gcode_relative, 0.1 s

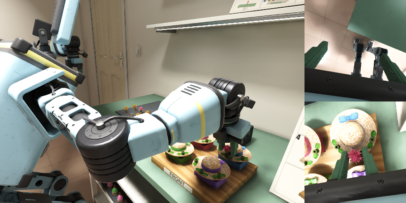R 415 -684 93, 35 -1 -94, -15 -99 -4, 29. L 365 215 205, 0 0 -100, 0 -100 0, 110. Base. Camera -104 -849 407, 69 65 -31, 69 -73 0

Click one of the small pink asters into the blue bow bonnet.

T1 G91 G1 X0.6 Y-0.4 Z-4.1 A0.0 B0.0 C0.0 S0.6
M100 (base) -0.1 0.0 0.0
